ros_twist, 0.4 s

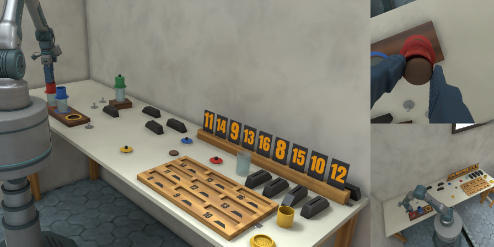R 334 444 172, 7 12 -99, 50 86 14, 42. Base. Camera -262 -1631 740, 55 75 -37, 81 -58 3

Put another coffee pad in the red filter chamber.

twist: {linear: {x: 0.001, y: 0.000, z: -0.001}, angular: {x: 0.00, y: 0.00, z: 0.00}}
gripper: {position: 0.057}
cmd_vel: {linear: {x: 0.000, y: 0.000}, angular: {z: 0.000}}
